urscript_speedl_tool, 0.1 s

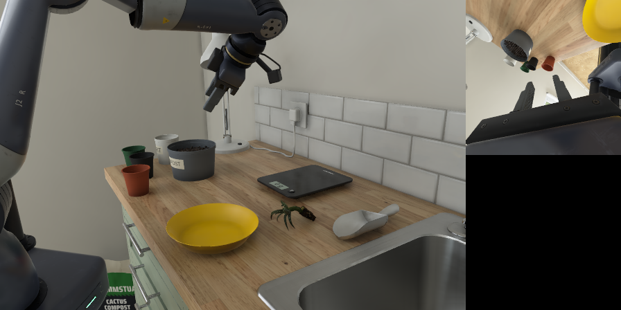R -55 106 805, -51 72 47, -8 51 -86, 40. Camera 377, -1 28 96, 100 5 0

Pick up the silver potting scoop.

speedl(in_tool([0.265, 0.080, -0.041, -0.43, 0.82, -0.37]), a=5)
rq_move(162)
